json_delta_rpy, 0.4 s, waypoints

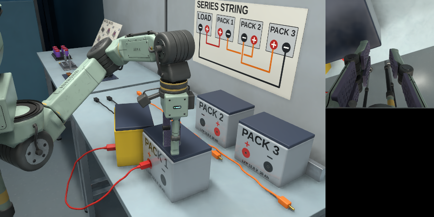R 580 -173 196, 0 0 -100, -24 -97 0, 30. Base. Camera 323 -730 577, 34 84 -42, 92 -38 0

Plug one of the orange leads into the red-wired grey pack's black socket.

{"arm": {"position": {"x": 64.9, "y": 44.8, "z": 0.3}, "rotation": {"roll": -0.3, "pitch": -1.2, "yaw": -20.6}}}
